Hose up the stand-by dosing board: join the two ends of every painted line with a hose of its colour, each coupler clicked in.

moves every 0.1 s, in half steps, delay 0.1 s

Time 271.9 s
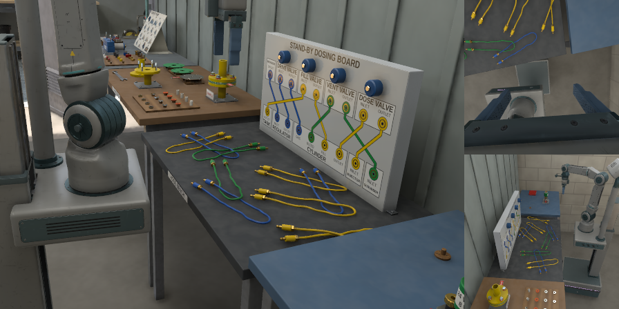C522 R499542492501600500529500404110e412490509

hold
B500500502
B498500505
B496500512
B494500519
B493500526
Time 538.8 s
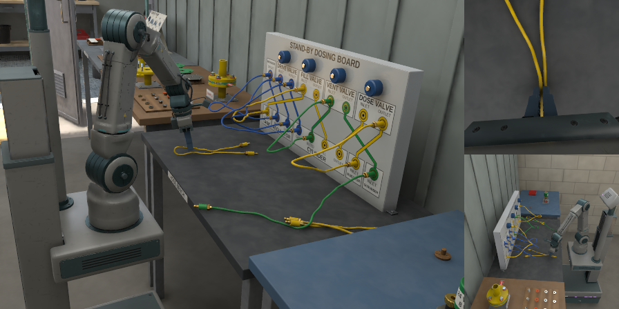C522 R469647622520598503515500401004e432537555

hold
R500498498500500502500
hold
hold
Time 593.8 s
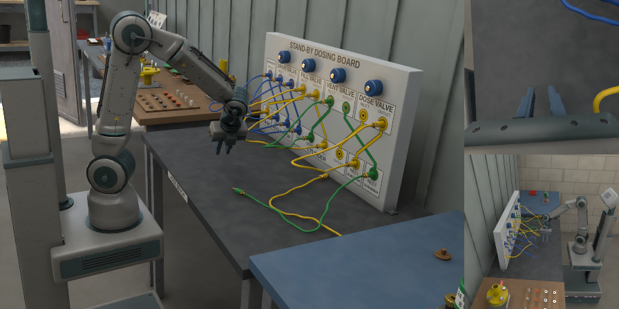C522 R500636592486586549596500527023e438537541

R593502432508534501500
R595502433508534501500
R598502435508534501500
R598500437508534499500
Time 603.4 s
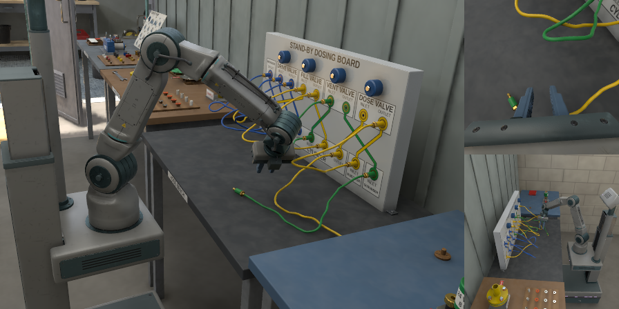C522 R529633552487577562598500520027e461545528

R441520476505458503500
R441520476505460505500
R454516480505468505500e512506500
R476508490
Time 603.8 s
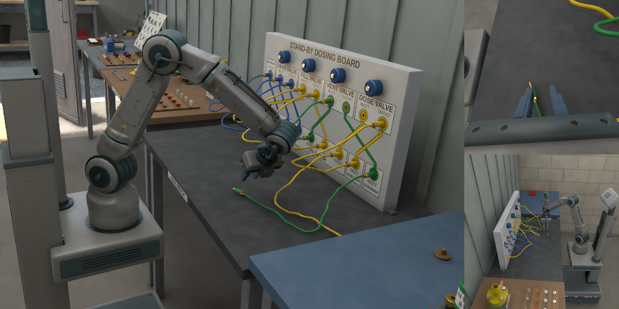C522 R515638546467575557587501550027e463546526

hold
hold
hold
R499524504493500495500
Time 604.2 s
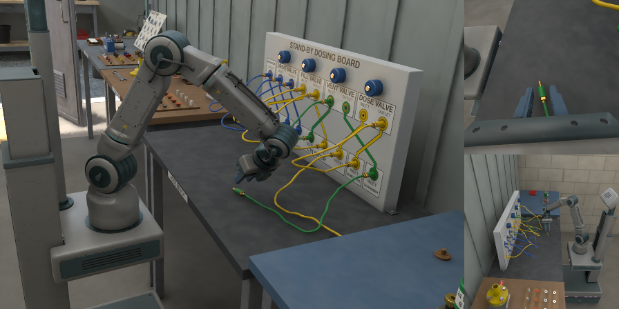C522 R514638545463574556584501554027e463546526

R495546507488502490500
R495552505490502492500
R498540500
R502526498
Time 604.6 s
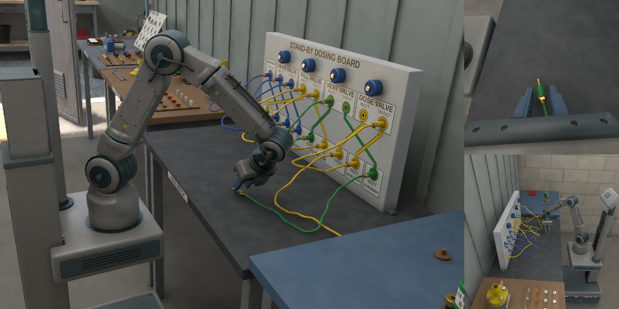C522 R513645546467579552585500553027e463546527

R502514500
hold
R500502500
hold
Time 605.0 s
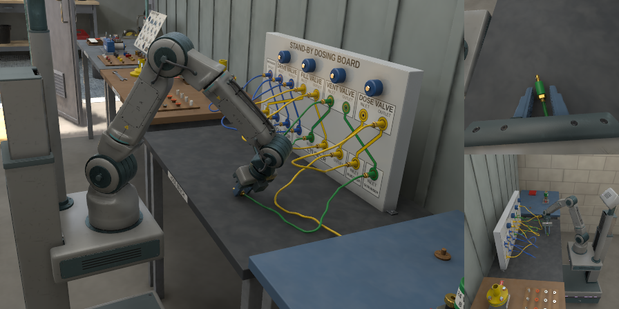C522 R513649546468579552585500553027e465547527

R500500500500500500472
hold
hold
hold
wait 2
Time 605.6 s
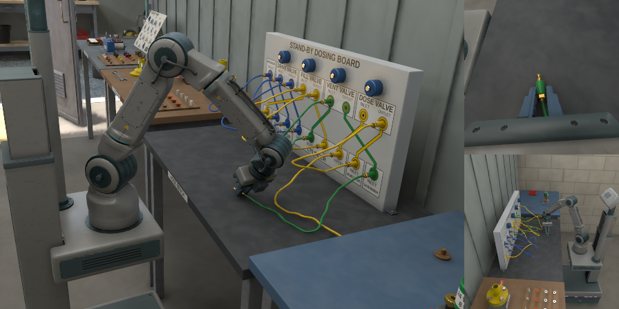C522 R513649546467579552585500553015e465547527

R500480500500504500500
R500444502500514500500
R505416505500524498500
R508410509500532500500
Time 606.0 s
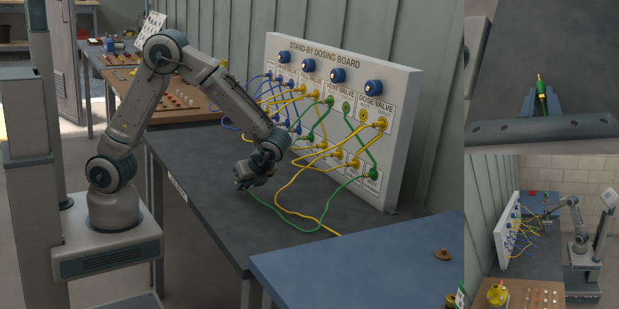C522 R514640547473579555589500545015e458544528

R514422512500536500500
R517438513500538502500
R521450514500538500500
R523460514500538500500
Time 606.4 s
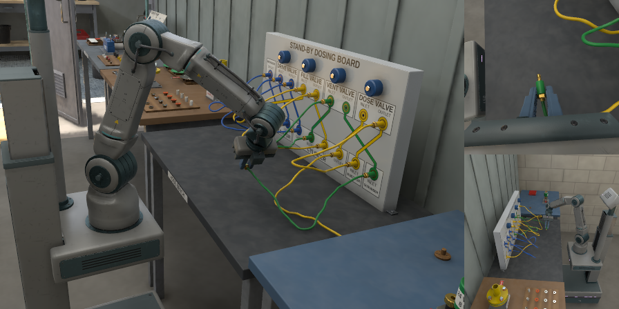C522 R516627549485579559597500524015e450540531

R525460516500538500500
R530460517500540500500
R537458515500540500500
R541456515500540500500
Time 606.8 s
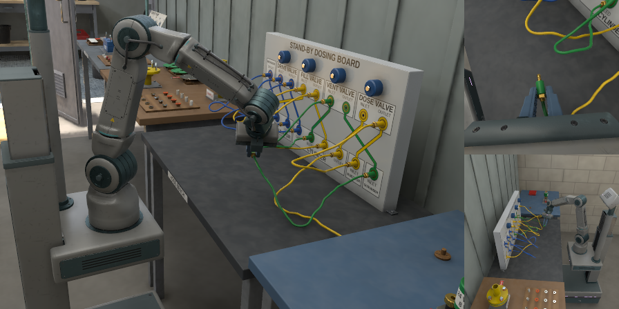C522 R522619552502579561600500497015e443538533

R548454516500538500500
R552452517500538500500
R558450516500538500500
R562448515500540500500
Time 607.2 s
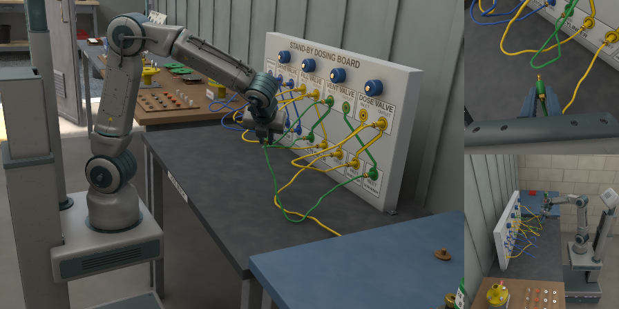C522 R532610555518579559596501471015e439537535

R564446517500540498500
R566448516500538498500
R566450518500538500500
R569452520500540500500
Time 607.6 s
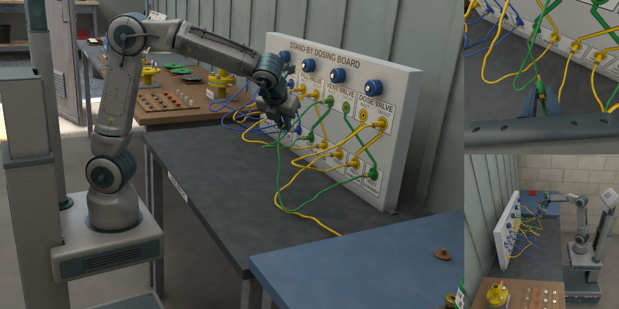C522 R544599558533579552584500446015e439537536

R569456522500540500500
R570462526500540500500
R572472527500540500500
R575480533500540498500
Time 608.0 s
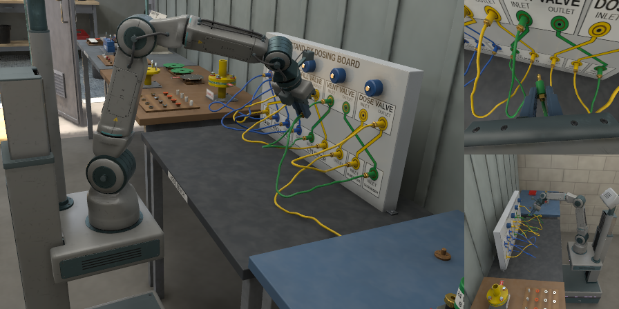C522 R558591563545579541567501425015e443538538

R578488536500538498500
R580498538500536500500
R564504529500530500500
R535504514
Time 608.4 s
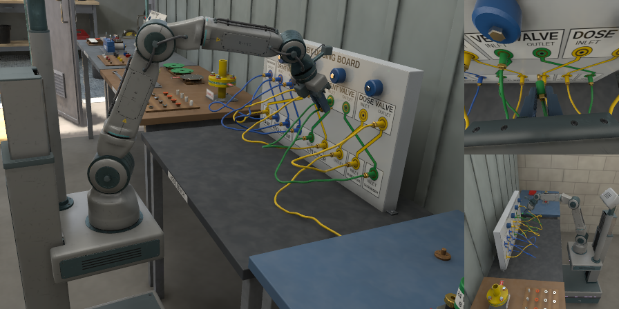C522 R574589570554579528545500411015e453541542

hold
hold
R500500500
hold
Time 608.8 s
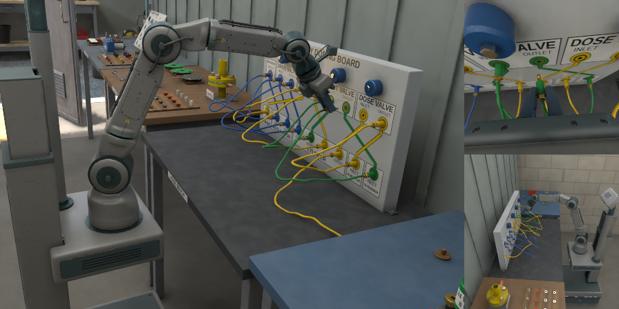C522 R577589571556579526542500409015e457543543

hold
hold
hold
R502500500500502500500
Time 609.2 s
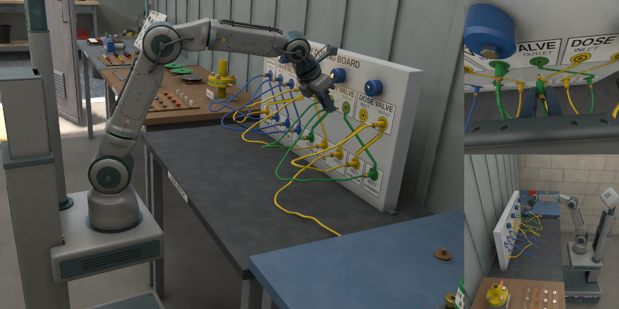C522 R577589571556579526542500409015e457543543

R516500507500510500500
R529498515500516498500
R534500518500514498500
R529500513
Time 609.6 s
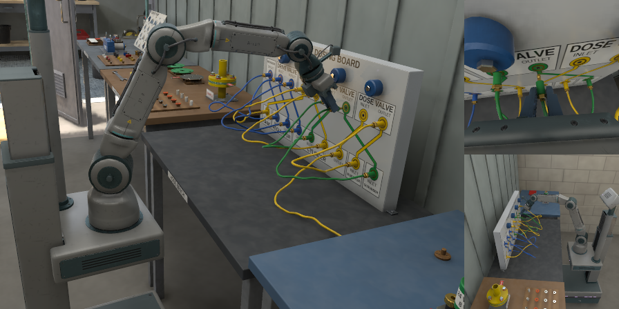C522 R581589573558579521534500406015e460544546

R528500511501502496500
R531500513503500493500
R533498514502500491500
R538498517504500491500
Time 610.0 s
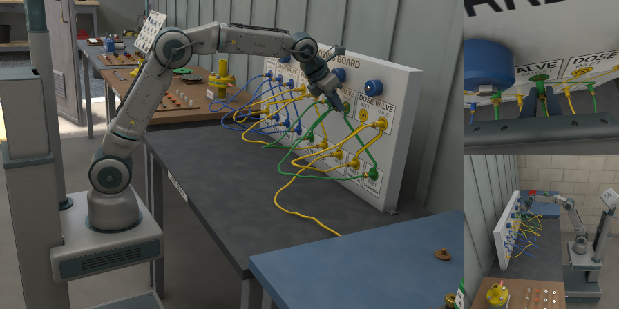C522 R585589574559578521534500406015e464546547

hold
R527502511
R509500502501500496500
R493500495498500500500
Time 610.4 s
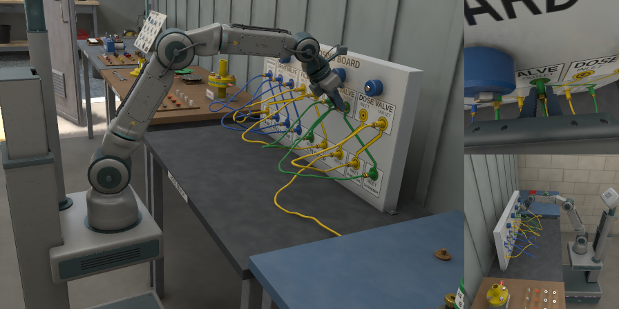C522 R586589575559577522534500406015e465547547

R493500495498500502500
R498500498
hold
hold
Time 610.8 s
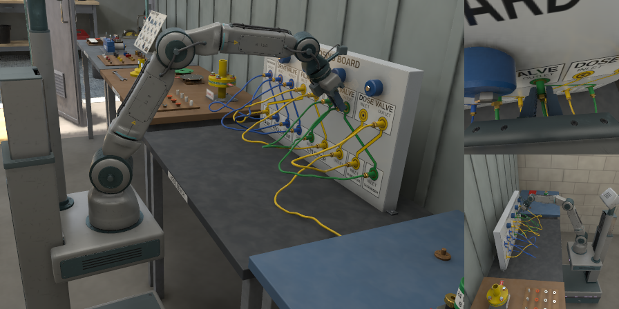C522 R586589575559578521534500406015e465547547

R500500498
hold
R499502496500502502510
hold
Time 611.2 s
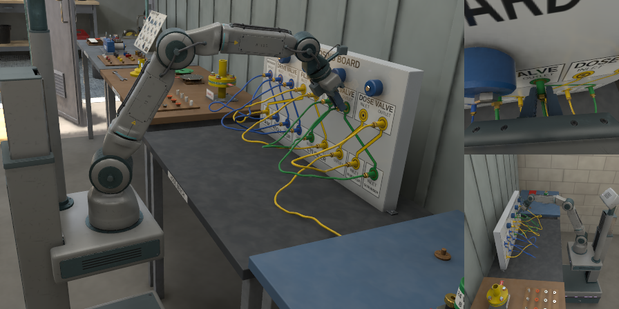C522 R586589575559578522534500406018e465547547

hold
hold
R485486495
R462464483500504500500
R450452459500512498500
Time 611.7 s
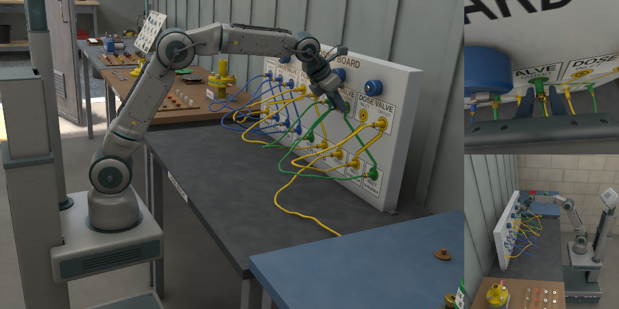C522 R585589574558578521533501406025e464546547

R455460431500522500500
R473484411498530502500
R492504400498536502500
R504518400498538500503
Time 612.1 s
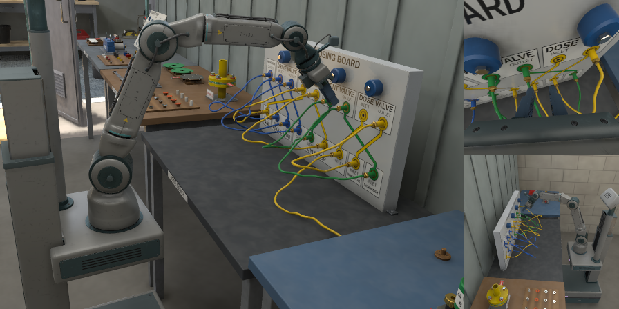C522 R577581562561578513520500402025e454542544

R510522399500538500500
R510524399500538500500
R510526400500540502500
R509530405498540502500
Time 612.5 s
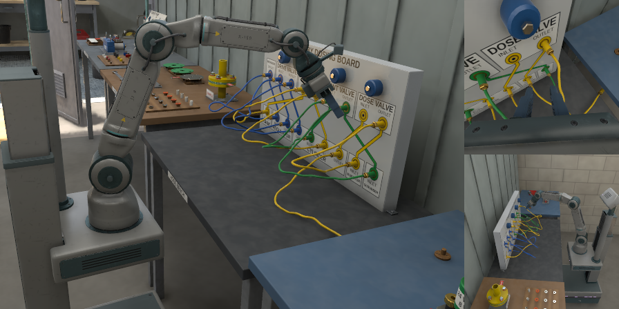C522 R578585542562579497494500400028e453541543

R509536409498540502500
R510540411498540500500
R511544415500540500500
R511546419500538502500
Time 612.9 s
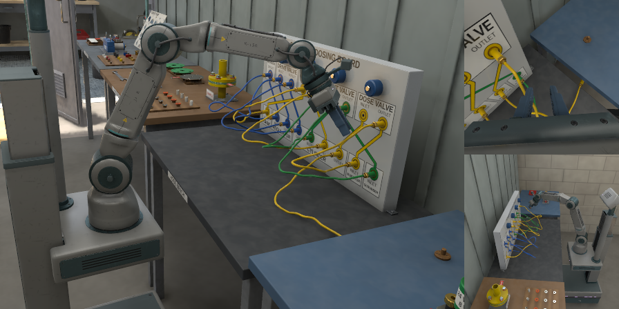C522 R579592523558579480467500406028e458543543

R512550421500538502500
R514554422500538502500
R512556424500540502500
R513560426500540502500
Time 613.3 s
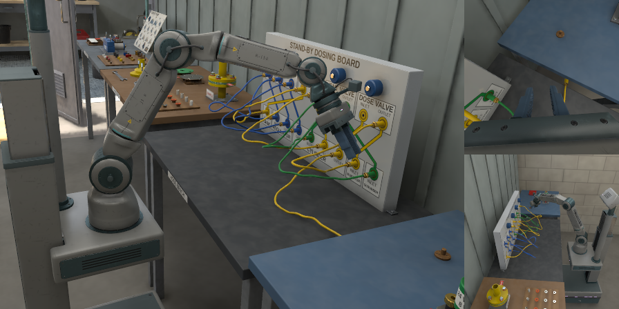C522 R582602507549580466443500418028e467548544

R511564429500540502500
R508570433500538502500
R505578440502538500500
R497586452502534500500
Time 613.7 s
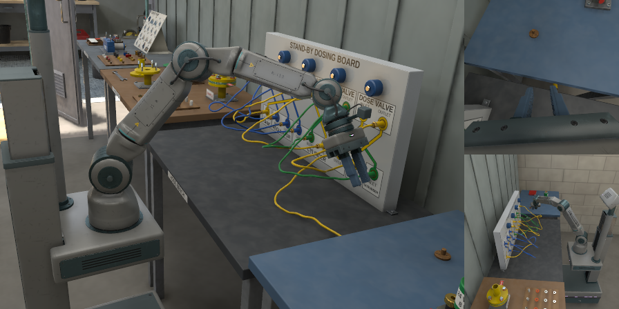C522 R584617491535581454421500439028e482558545

R490590467502528502500
R481590485502522502500
R476588500502516502500
R479566506500510502500
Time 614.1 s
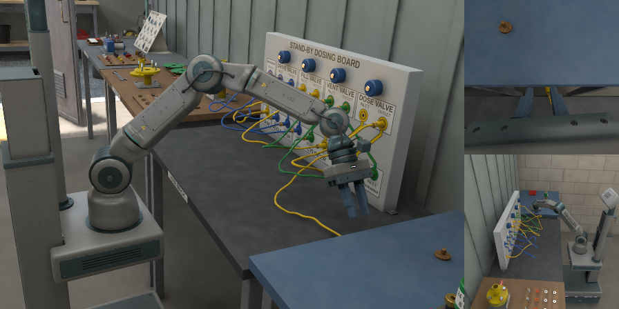C522 R582633485527582450411500453028e487563546

R489534506
R496508503500502500500
hold
R500498500
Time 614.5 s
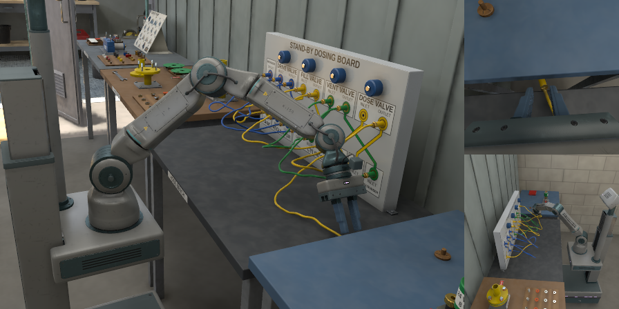C522 R580642486524583449409500458028e489565549

R500502498
R500514490500498500500
R500528480500496500500
R504536477
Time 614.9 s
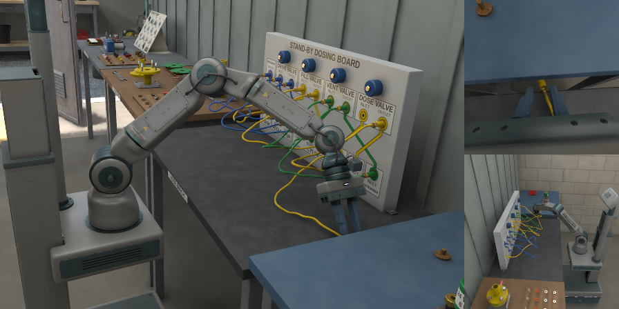C522 R580643485524583449410500457028e489565548

R507532480
R506522489
R502512491
R501506496
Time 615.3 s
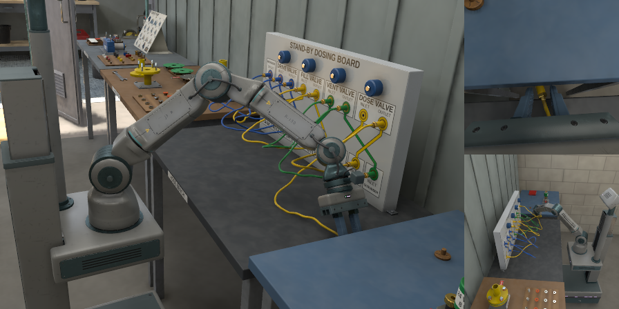C522 R581649481524583449410500456028e492568546

hold
hold
R500498500500500500472
hold
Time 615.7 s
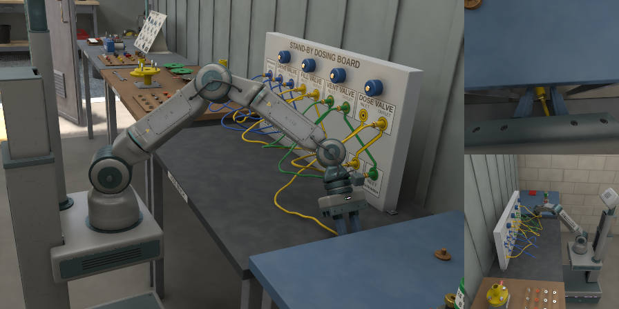C522 R581650481525583449410500456028e492568546

hold
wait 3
R498496498
R498490500
R495484505
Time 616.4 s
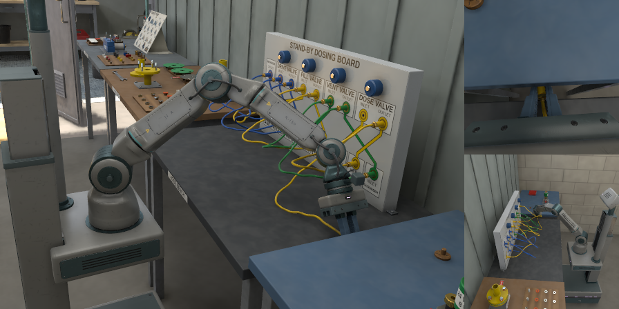C522 R581650481525583450410500456014e492568546

R490478512
R475476527500498500500
R461472540500494500500
R450462536498482498500
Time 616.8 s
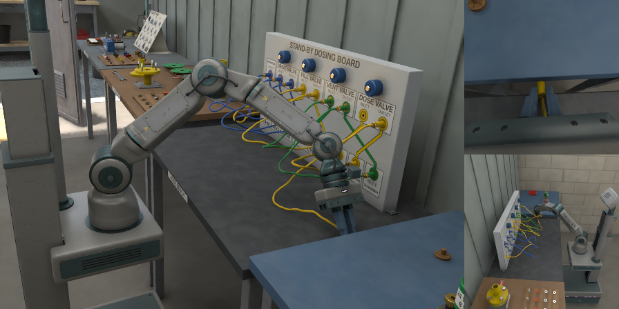C522 R578646484525583450411500455014e490565547

R446448526498468498500
R444440517498460498500
R444438517498460498500
R447440520498460498500
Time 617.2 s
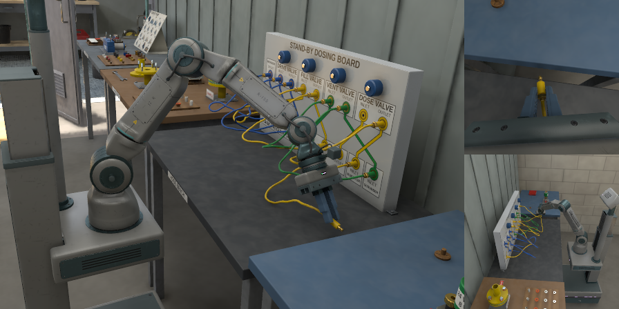C522 R566634490538581456425500434014e469549546

R449438522497460496500
R454438525497460496500
R459438530497460496500
R467438539497460496500
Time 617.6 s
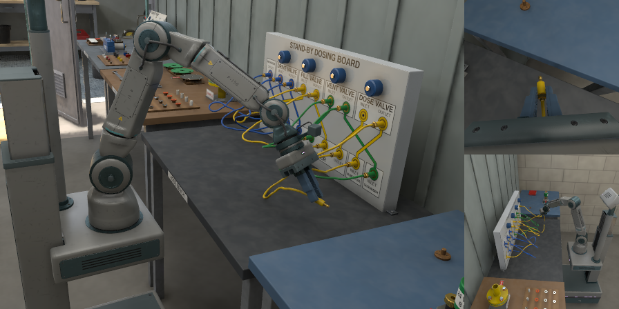C522 R557623494550579465443500418014e454542542

R472436544499460496500
R479436553499460494500
R487436559499460494500
R496438566499458494500
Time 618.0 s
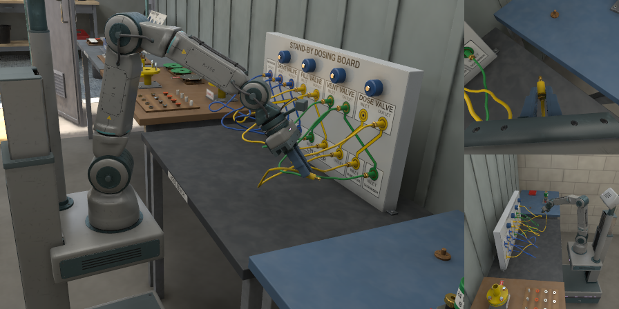C522 R552610504561577479467500405014e437537537

R505438570499458494500
R516444574499460494500
R529450578501460494500
R542458582501458496500
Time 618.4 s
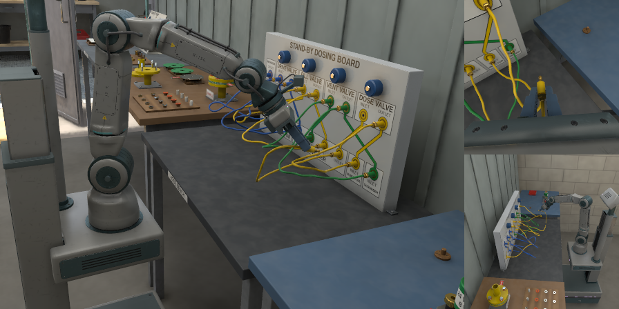C522 R553599518567574496495500400014e430536537

R552462584501458496500
R564468590501458496500
R572472590501460496500
R577480585501464496500
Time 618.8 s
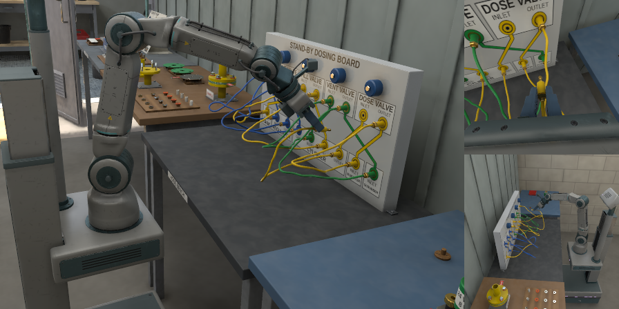C522 R564591535567572517524500403014e437537538

R579486577502472498500
R581494564502482498500
R577500551500490498500
R550502529
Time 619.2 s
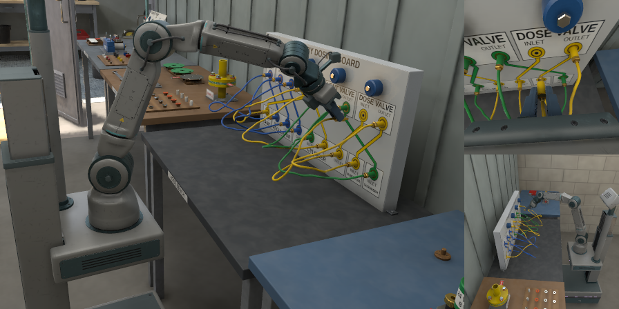C522 R580589550564571528540500408014e453541541

hold
R500498498502500500500
hold
hold
